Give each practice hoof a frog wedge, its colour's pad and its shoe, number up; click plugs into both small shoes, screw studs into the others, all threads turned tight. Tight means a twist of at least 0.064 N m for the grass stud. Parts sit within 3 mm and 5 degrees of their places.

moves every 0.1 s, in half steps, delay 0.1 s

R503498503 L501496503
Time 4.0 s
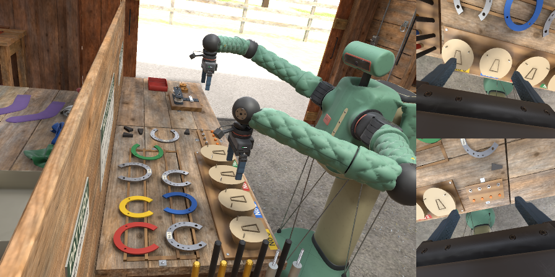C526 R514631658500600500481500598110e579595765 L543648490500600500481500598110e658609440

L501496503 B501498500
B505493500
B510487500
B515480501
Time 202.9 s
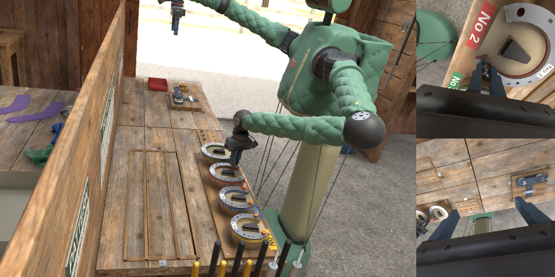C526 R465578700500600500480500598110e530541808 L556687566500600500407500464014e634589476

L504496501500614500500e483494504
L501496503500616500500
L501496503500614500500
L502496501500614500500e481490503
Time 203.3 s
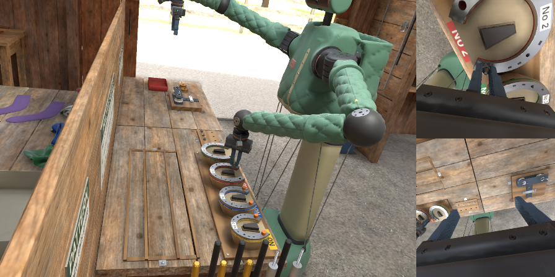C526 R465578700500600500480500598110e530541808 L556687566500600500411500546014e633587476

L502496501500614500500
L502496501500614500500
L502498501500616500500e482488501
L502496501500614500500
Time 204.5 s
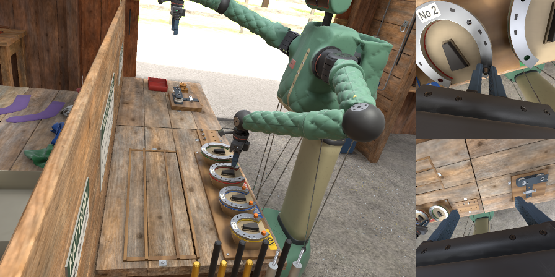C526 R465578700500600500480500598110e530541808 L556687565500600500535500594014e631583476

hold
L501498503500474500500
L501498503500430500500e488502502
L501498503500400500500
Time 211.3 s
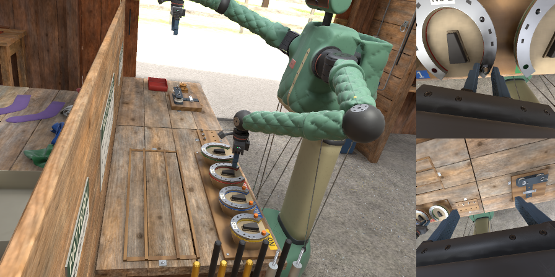C526 R465578700500600500480500598110e530541808 L556687566500600500501500600024e632584476

L501496503500386500500
L503498503500384500500
L501498503500382500500e495514502
L502498501500384500500
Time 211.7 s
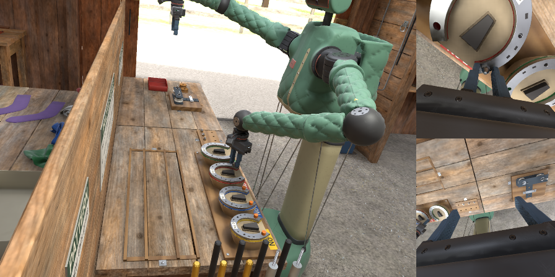C526 R465578700500600500480500598110e530541808 L556687566500600500426500568024e633586476

L500496500500386500500e493506501
L502496501498386499500
L501496503498384499500
L501498503499384502500
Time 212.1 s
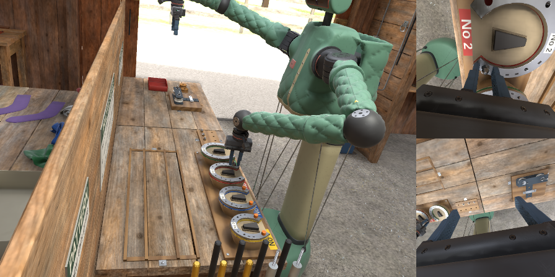C526 R465578700500600500480500598110e530541808 L556687566501600500400501491024e633588476

L502498501499384502500e495510502
L502498501500384500500
L502496501500384500500
L502498501500384500500
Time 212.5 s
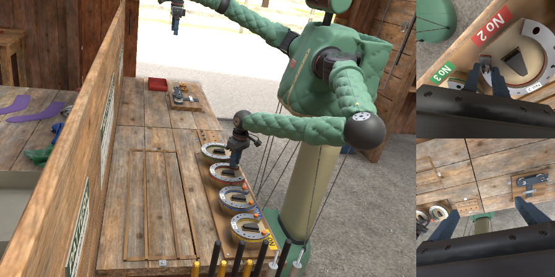C526 R465578700500600500480500598110e530541808 L556687566500600500441500420024e635590476

L501498503500386500500e490510504
L501498503500384500500
L502496501499382502500
L502498501500386500487e495512502
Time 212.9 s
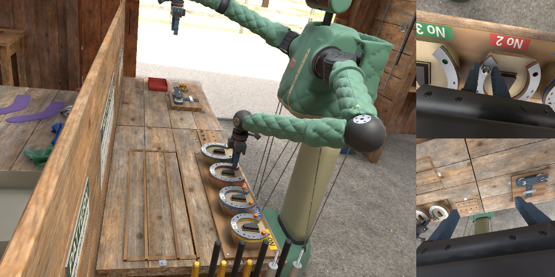C526 R465578700500600500480500598110e530541808 L556687566500600500520500402024e636592476

L502496501500414500500
L501496503500460500500
hold
hold
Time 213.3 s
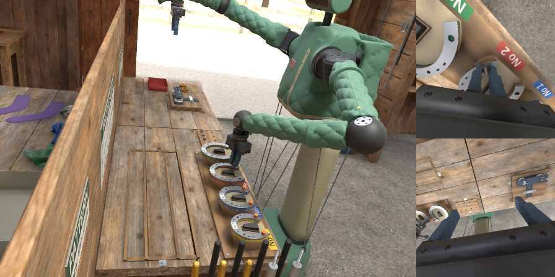C526 R465578700500600500480500598110e530541808 L556687565500600500564500423015e637593476

L501498503500528500496
L501498503500572500505
L501498503500604500500e482492501
L501498503500610500500
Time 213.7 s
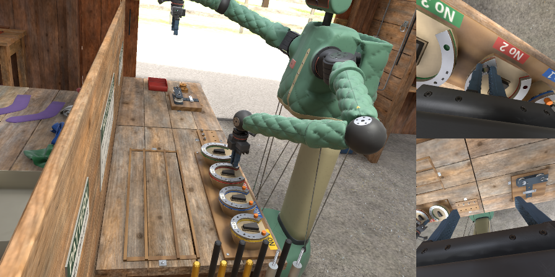C526 R465578700500600500480500598110e530541808 L556687566500600500535500406014e637593476

L503498503500610500500
L504498501499612502500
L504498501500612500500e484494502
L504498501500612500500
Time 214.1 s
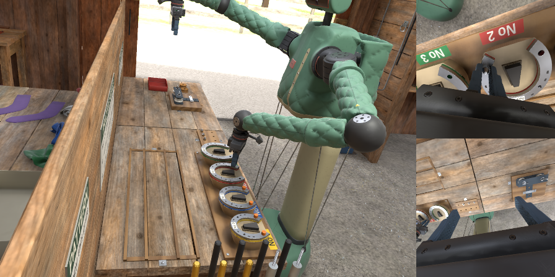C526 R465578700500600500480500598110e530541808 L556687566500600500466500406014e636591476

L501498503500612500500e480492503
L501498503500614500500
L502498501500614500500e480488503
L504498501500612500500
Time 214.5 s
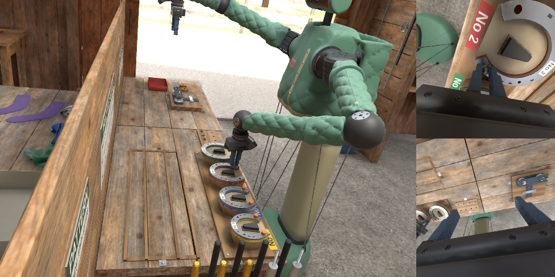C526 R465578700500600500480500598110e530541808 L556687566500600500405500470014e634589476

L504498501500610500500
L502498501500610500500
L502498501500612500500e481492503
L502498501499612502500
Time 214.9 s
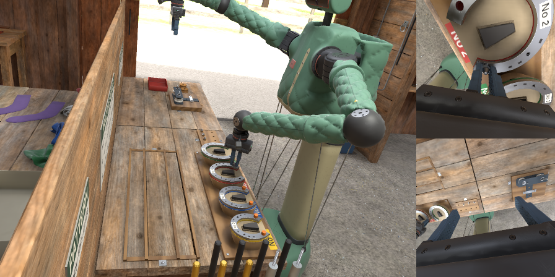C526 R465578700500600500480500598110e530541808 L556688566500600500412500548014e633587476

L502498501499614502500
L502498501500610500500e480486503
L502498501500612500500
L502498501500582500500
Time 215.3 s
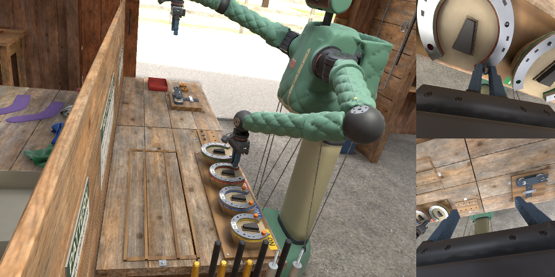C526 R465578700500600500480500598110e530541808 L556688566500600500475500597014e632585476

L501498503500536500500
hold
hold
L501496503500502500513
hold
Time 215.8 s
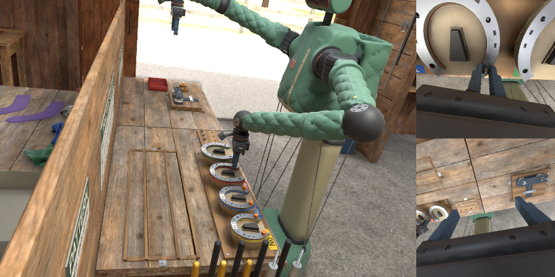C526 R465578700500600500480500598110e530541808 L556688565500600500500500600015e631584476

hold
L503498503499500502500
L503498503
L501478507500496500500
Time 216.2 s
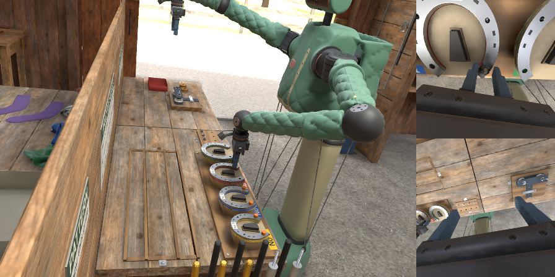C526 R465578700500600500480500598110e530541808 L556688566500600500501500600028e631584476

L497454514500492500504
L485450548500468500500
L471466589500440500500e394508528
L459486617500422500500e357520544
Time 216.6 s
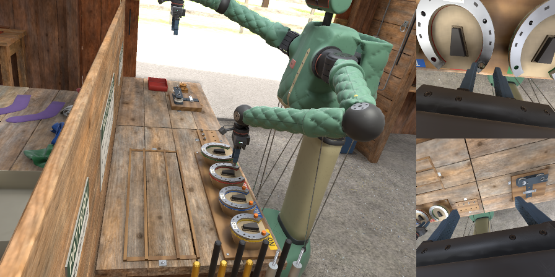C526 R465578700500600500480500598110e530541808 L555681570500600500491500600032e629583477

L457498625500418500500
L460506622500416500500
L461506624500414500500
L461508629500412500500e368556583
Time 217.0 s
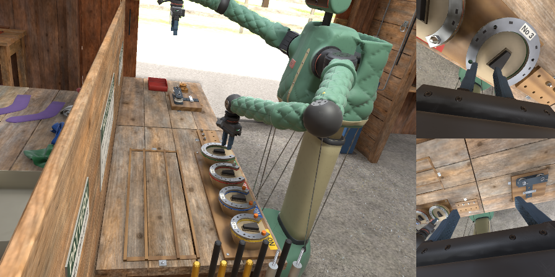C526 R464579700500600500480500598110e529541808 L546680594500600500438500578032e601589487

L461508629502412501500e378556589
L458514625501412503500e389558593
L458520625501412503500e399568602
L459526624500414500500e408572605
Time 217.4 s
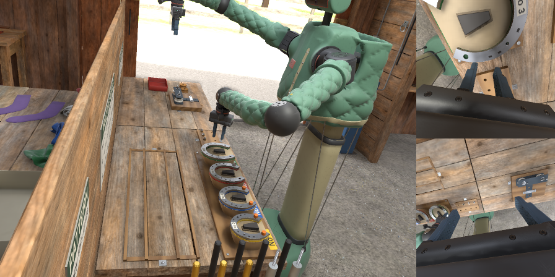C526 R465578700500600500480500598110e530541808 L537683621500600500404500526032e576600505

L460532622500414500500e420574608
L459534619501416503500e433574609
L462532616501418503500e443574609
L470532596501432503500
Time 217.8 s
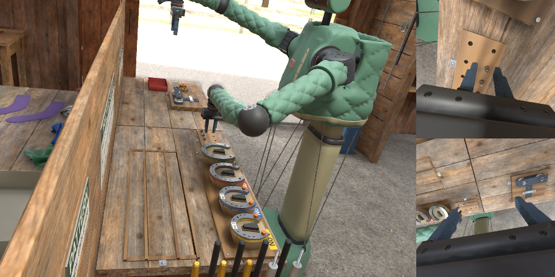C526 R464579701500600500480500598110e530541808 L529688644501600499404501473032e559615527

L480528561501454503500
L489520532502474501500
L499508508
L503500499
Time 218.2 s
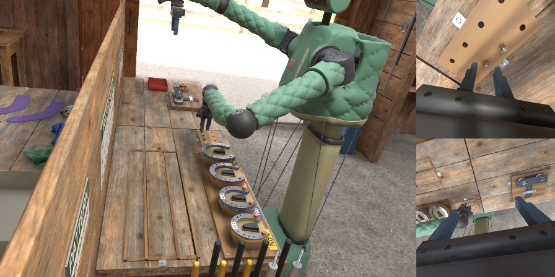C526 R464579701500600500480500598110e530541808 L522696662500600500425500434032e553625541

L501498498499500502500
hold
hold
L503504499500492500500
